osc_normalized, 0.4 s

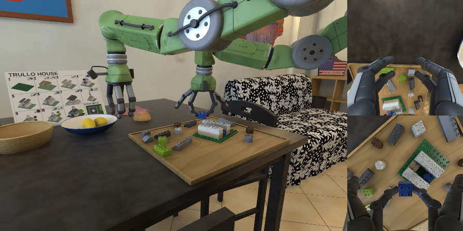R 440 22 115, 16 -10 -98, -56 -83 -1, 126, tips 18 -98 132, 18 104 128, -18 22 147, -18 -22 147. L 481 332 151, 0 0 -100, 100 1 0, 45, tips 18 30 147, 18 -30 147, -18 -31 146, -18 30 147. Base. Camera -137 541 303, 80 -54 -26, -56 -83 -1

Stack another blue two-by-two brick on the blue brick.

[-0.172, -0.286, 0.023, 0.002, -0.001, -0.648, -1.00, 0.000, 0.000, 0.000, 0.000, 0.000, 0.000, 0.000, 0.000, 0.000, 0.000, 0.000, 0.000, 0.000, 0.000, 0.000, 0.000, 0.000, 0.000, 0.28, 0.000, 0.000, 0.000, 0.000, 0.000, 0.000, 0.000, 0.000, 0.000, 0.000, 0.000, 0.000, 0.000, 0.000, 0.000]
